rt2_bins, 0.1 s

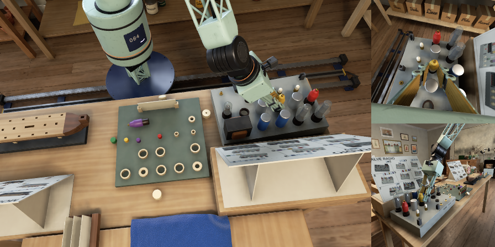R 934 71 110, 33 47 -82, 83 -57 1, 29. Base. Camera 1109 -458 880, -39 27 -88, 68 73 -8

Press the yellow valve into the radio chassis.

0 128 128 127 128 128 128 254 128 128 128
